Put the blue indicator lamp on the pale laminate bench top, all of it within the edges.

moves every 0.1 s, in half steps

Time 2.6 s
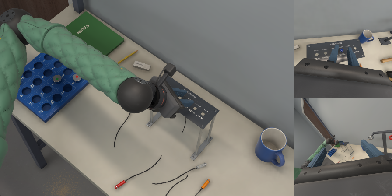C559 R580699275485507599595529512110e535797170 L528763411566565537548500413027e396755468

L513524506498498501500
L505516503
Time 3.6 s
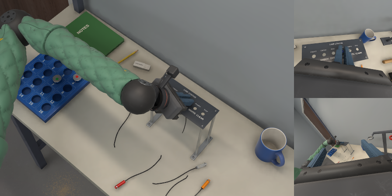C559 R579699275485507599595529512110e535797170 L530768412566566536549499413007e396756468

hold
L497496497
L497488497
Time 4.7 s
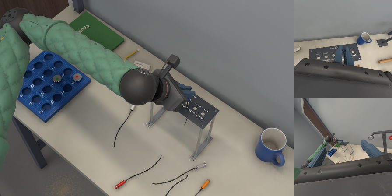C559 R579699275485507599595529512110e535797170 L529756412566566536549499413007e399754468

hold
hold
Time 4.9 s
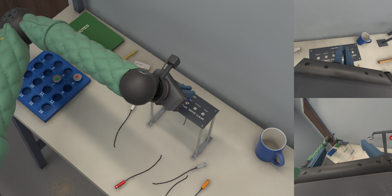C559 R579699275485507599595529512110e535797170 L530756412566566536549499413007e399754468

hold
L498494494
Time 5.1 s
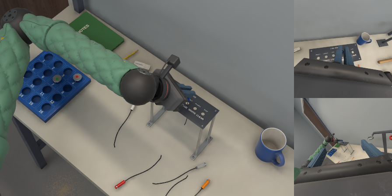C559 R579699275485507599595529512110e535797170 L530756412566566536549499413007e399754468

hold
hold
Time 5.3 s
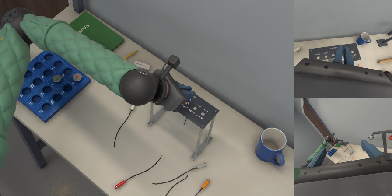C559 R579699275485507599595529512110e535797170 L530756411566566536549499413007e399754468

L497494497
hold
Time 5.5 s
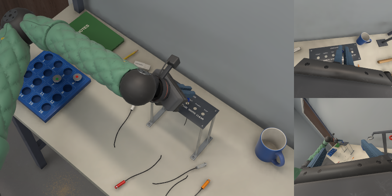C559 R579699275485507599595529512110e535797170 L529756411566566536549499413007e399754468

hold
hold
L499480498
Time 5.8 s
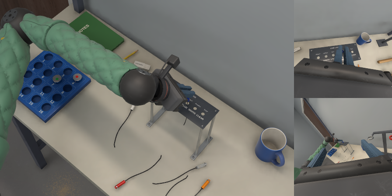C559 R579699275485507599595529512110e535797170 L529756411566566536549499413007e399754468

L499458498
L499430496e530484496
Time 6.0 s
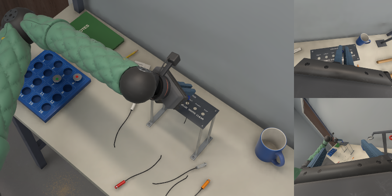C559 R579699275485507599595529512110e535797170 L529752411566566536549499413007e401753468

L497410497e538476493
L496396499e542474492
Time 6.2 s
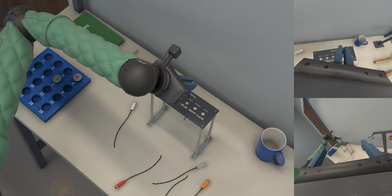C559 R579699275485507599595529512110e535797170 L529743411566566536549499413007e403750468

L494392500e544474492
L480398505502498499500
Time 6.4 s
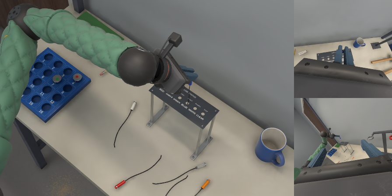C559 R579699275485507599595529512110e536798171 L529732412566566536549499413007e407748467

L463414510
L441436520499498503500
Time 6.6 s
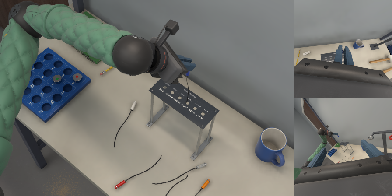C559 R580699275485507599595529512110e536797171 L525723413566566537549500413007e407745467

L424458526494496506500
L412484532489492510500
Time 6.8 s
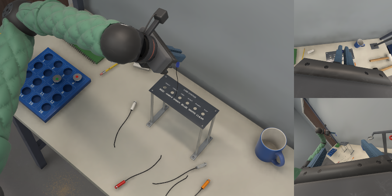C559 R579699275485507599595529512110e536797171 L518718416564568536550499414007e401745468

R499498498 L405508537483490518500
L408536535478486522500
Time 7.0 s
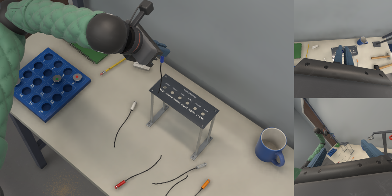C559 R579699275485507599595529512110e536798171 L510718419561571535552497415007e393746468

L414558533477484525500
R499498496 L424578532477484525500
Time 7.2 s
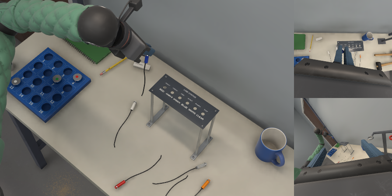C559 R580699275485507599595529512110e536798171 L498726424550581531559494419007e384748468

L436584528477486525500
L443592526477486525500
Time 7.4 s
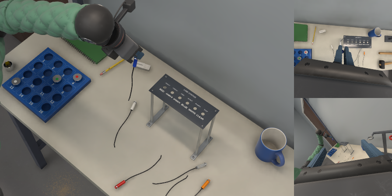C559 R580699275485507599595529512110e536798171 L493732426544586527562493422007e375750468

L451596525477486525500
L458598525476484523500
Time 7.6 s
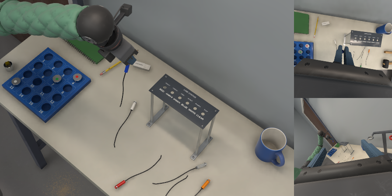C559 R579699275485507599595529512110e536798171 L486745430532593520568492427007e367751466

L463598523478484522500
L470600523478486522500
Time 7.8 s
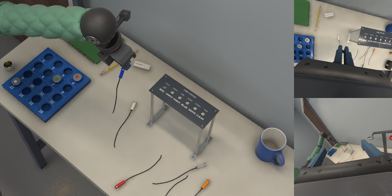C559 R579699275485507599595529512110e536798171 L482756433523596513573492432007e360751465

L474598524478486522500e476508498
L478598522478486522500
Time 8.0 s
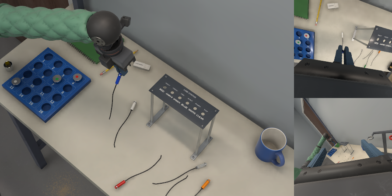C559 R579699275485507599595529512110e535798171 L480765435517598508576492435007e356752464

L482598523480486522500
L485600524480486522500
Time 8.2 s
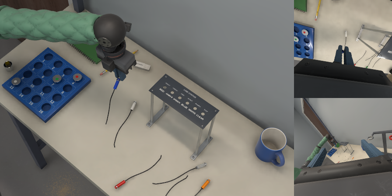C559 R580699275485507599595529512110e535798171 L478778438506600499581494441007e354752464

L487598525480486522500
L492596526479486520500
